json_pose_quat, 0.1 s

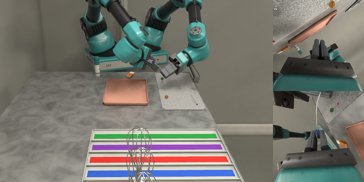R 650 -124 105, -44 77 -46, 13 -45 -88, 13. L 751 -98 77, 7 -89 -45, 68 -29 67, 3. Camera 1882 -697 559, -84 35 -41, 38 93 1
{"right": {"position": [0.650, -0.124, 0.105], "rotation": [0.496, -0.836, -0.172, 0.161], "gripper": 0.013}, "left": {"position": [0.751, -0.098, 0.077], "rotation": [0.496, 0.785, 0.331, -0.166], "gripper": 0.003}}

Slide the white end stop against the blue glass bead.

{"right": {"gripper": 0.000}, "left": {"position": [0.750, -0.098, 0.079], "rotation": [0.497, 0.789, 0.325, -0.159], "gripper": 0.000}}
